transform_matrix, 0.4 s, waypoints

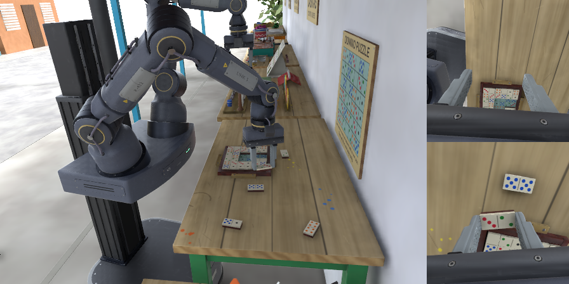R 469 -10 61, 0 0 -100, -87 -50 0, 46. L 297 359 282, 0 0 -100, 98 20 0, 70. Base. Camera 660 -826 518, -36 84 -41, 93 36 -8
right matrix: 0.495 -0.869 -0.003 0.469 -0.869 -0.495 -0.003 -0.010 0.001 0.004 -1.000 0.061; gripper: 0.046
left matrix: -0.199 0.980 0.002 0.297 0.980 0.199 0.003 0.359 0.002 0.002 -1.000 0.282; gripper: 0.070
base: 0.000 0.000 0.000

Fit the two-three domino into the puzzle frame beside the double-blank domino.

right matrix: 0.278 -0.960 -0.002 0.437 -0.960 -0.278 -0.003 0.081 0.002 0.003 -1.000 0.055; gripper: 0.037
left matrix: -0.199 0.980 0.002 0.297 0.980 0.199 0.002 0.359 0.002 0.002 -1.000 0.281
